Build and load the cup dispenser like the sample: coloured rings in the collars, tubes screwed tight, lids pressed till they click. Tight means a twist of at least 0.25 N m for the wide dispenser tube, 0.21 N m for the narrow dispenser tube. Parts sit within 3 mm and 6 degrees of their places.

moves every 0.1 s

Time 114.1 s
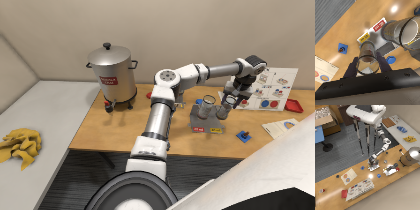C548 R598623358500600499413500549052e511569334

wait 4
R500500500500500500500
hold
hold
hold
R500500500500500500517
hold
hold
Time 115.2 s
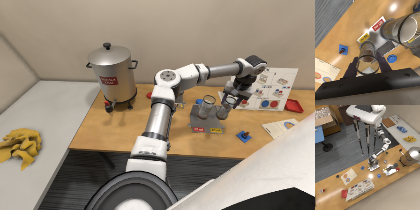C548 R599623359500600499414500551055e511569334

hold
hold
hold
R499492500500501500500
R498482500
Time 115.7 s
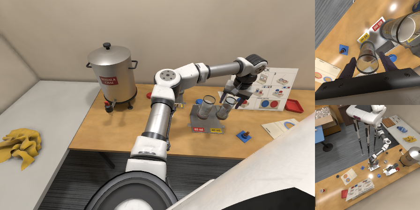C548 R598621358500600499415500552068e511569334

R499469499
R501461499501498500500
R504460498503487497500
R507465496504474494500
R509480495505466492500
